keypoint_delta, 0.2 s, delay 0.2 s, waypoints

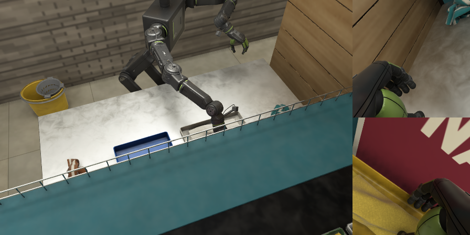R 216 1251 833, 4 100 -1, 36 -3 -93, 50, tips 15 15 124, 21 80 125, 4 80 125, -13 81 121, -28 83 110. L 355 1163 1481, 16 98 -7, -90 17 41, 41, tips 15 -19 124, 21 -75 125, 4 -75 125, -12 -75 121, -27 -77 110. Base. Camera 2164, -2 77 64, 100 2 0

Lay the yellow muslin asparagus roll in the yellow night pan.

R500511500500500496498501505t500499500i500499500m500499500r500499500l500501500 L501500500494500503502500499t500500500i500501500m500501500r500500500l500500500 B500500500
